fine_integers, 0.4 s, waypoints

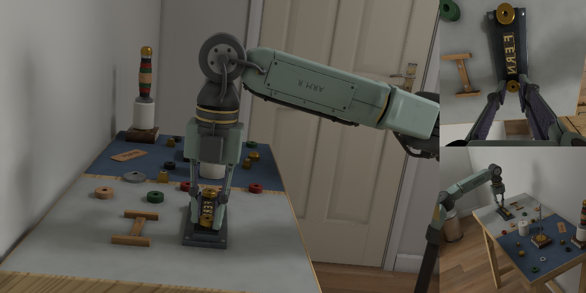R 857 159 913, 0 0 -100, -94 35 0, 23. Base. Camera 1029 792 1219, -26 -92 -28, -96 25 9
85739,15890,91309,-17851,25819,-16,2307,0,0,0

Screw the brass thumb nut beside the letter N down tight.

85737,15983,91308,-14003,28107,-14,1256,-6,4,2
